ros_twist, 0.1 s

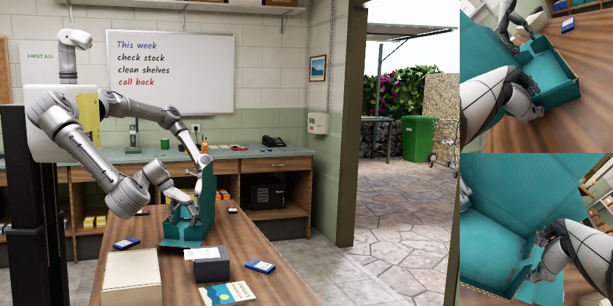R 470 5 87, -4 2 -100, 98 -19 -4, 66, tips 12 9 134, 25 92 136, 6 92 135, -11 93 132. L 513 249 49, 0 0 -100, -1 100 0, 34, tips 16 -32 134, 25 -82 135, 7 -83 135, -11 -82 131. Base. Camera 689 -1428 619, -2 98 -17, 100 2 0

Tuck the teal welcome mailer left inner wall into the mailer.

right_twist: {linear: {x: 0.000, y: 0.000, z: 0.000}, angular: {x: 0.00, y: 0.00, z: 0.00}}
right_gripper: {position: 0.068}
right_thumb: {thumb_x: 0.000, thumb_y: 0.000, thumb_z: 0.000}
right_index: {index_x: 0.000, index_y: 0.000, index_z: 0.000}
right_middle: {middle_x: 0.000, middle_y: 0.000, middle_z: 0.000}
right_ring: {ring_x: 0.000, ring_y: 0.000, ring_z: 0.000}
left_twist: {linear: {x: -0.004, y: 0.011, z: -0.005}, angular: {x: -0.01, y: 0.00, z: -0.12}}
left_gripper: {position: 0.035}
left_thumb: {thumb_x: 0.000, thumb_y: 0.000, thumb_z: 0.000}
left_index: {index_x: 0.000, index_y: 0.015, index_z: 0.000}
left_middle: {middle_x: 0.000, middle_y: 0.000, middle_z: 0.000}
left_ring: {ring_x: 0.000, ring_y: 0.000, ring_z: 0.000}
cmd_vel: {linear: {x: 0.000, y: 0.000}, angular: {z: 0.00}}
